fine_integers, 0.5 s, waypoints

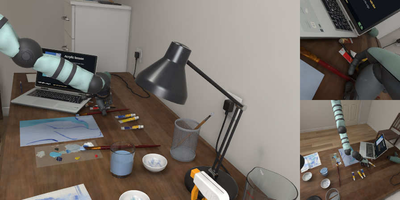R 604 -107 -2, 24 -8 -97, 51 86 5, 7, tips 16 31 107, 22 61 108, 5 43 74, -11 40 66, -27 37 60. Base. Camera -164 -1015 547, 72 59 -36, 66 -74 11
60427,-10710,-158,7796,27784,-239,678,1560,3065,10724,2222,6147,10844,500,4339,7402,-1130,4005,6606,-2700,3740,5967,0,0,0

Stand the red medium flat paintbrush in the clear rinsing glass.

60339,-10672,-540,7806,27769,-276,108,1572,3484,10822,2225,5782,10958,500,4333,7405,-1132,4002,6612,-2701,3737,5972,9,10,1
